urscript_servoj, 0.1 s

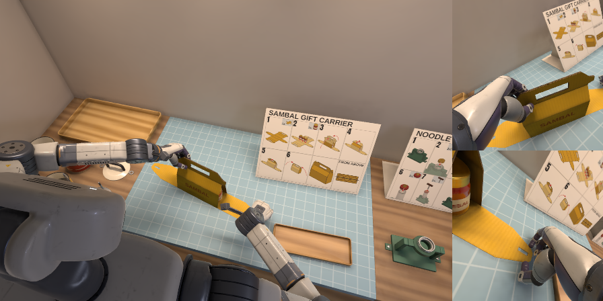R joints 2 43 -35 112 1 -70 69, 447 -278 796, 0 0 -100, 93 -36 0, 20, tips 17 22 107, 17 70 107, 6 44 69, -10 40 61, -21 40 55. L joints 71 36 -96 99 46 -34 70, 557 10 937, -9 -40 -91, -94 34 -5, 0, tips 17 -43 122, 24 -56 124, 4 -57 124, -13 -58 120, -27 -62 108. Torso joints 782. Base. Camera -23 -234 1836, 60 9 -80, 15 -99 0
servoj([0.0281, 0.7551, -0.6066, 1.9564, 0.0198, -1.2234, 1.1963]) # right
rq_move(202) # right
set_thumb([0.017, 0.022, 0.107]) # right
set_index([0.017, 0.070, 0.107]) # right
set_middle([0.006, 0.044, 0.069]) # right
set_ring([-0.010, 0.040, 0.061]) # right
set_little([-0.021, 0.040, 0.055]) # right
servoj([1.2416, 0.6300, -1.6792, 1.7318, 0.8072, -0.6020, 1.2199]) # left
rq_move(255) # left
set_thumb([0.017, -0.043, 0.122]) # left
set_index([0.024, -0.056, 0.124]) # left
set_middle([0.004, -0.057, 0.124]) # left
set_ring([-0.013, -0.058, 0.120]) # left
set_little([-0.027, -0.062, 0.108]) # left
set_torso([0.782])
set_base([0.000, 0.000, 0.0000])

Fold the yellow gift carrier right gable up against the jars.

servoj([0.0335, 0.7525, -0.6083, 1.9556, 0.0237, -1.2281, 1.1921]) # right
rq_move(241) # right
set_thumb([0.017, 0.026, 0.106]) # right
set_index([0.018, 0.065, 0.106]) # right
set_middle([0.006, 0.044, 0.067]) # right
set_ring([-0.010, 0.040, 0.059]) # right
set_little([-0.021, 0.040, 0.054]) # right
servoj([1.2354, 0.6268, -1.6815, 1.7245, 0.8057, -0.5965, 1.2182]) # left
set_thumb([0.016, -0.067, 0.110]) # left
set_index([0.019, -0.038, 0.116]) # left
set_middle([0.004, -0.048, 0.120]) # left
set_ring([-0.013, -0.057, 0.120]) # left
set_little([-0.027, -0.062, 0.109]) # left
